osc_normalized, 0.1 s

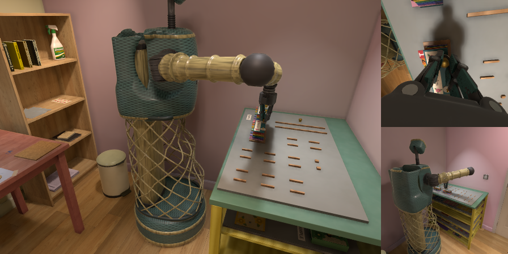R 603 -42 106, 0 0 -100, 88 -47 0, 16. Base. Camera 470 -1342 632, -20 88 -43, 97 23 0

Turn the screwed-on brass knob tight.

[0.000, 0.000, 0.000, 0.000, 0.000, -0.303, 0.87, 0.000, 0.000, 0.000]
